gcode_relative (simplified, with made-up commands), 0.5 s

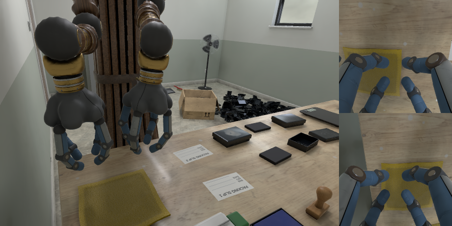R 655 -342 983, -1 9 -100, 72 70 5, 41, tips 0 -31 179, 31 0 179, 0 31 179, -31 0 179. L 658 -193 986, 0 -12 -99, -70 71 -9, 42, tips 0 30 179, 30 0 179, 0 -31 179, -31 0 179. Camera 1145 -380 1297, -81 45 -38, 47 88 4

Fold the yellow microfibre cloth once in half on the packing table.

T1 G91 G1 X0.5 Y-0.1 Z-37.7 A0.0 B0.0 C0.0 S41.9
T2 G91 G1 X-0.2 Y0.3 Z-37.6 A0.0 B0.0 C0.0 S41.7
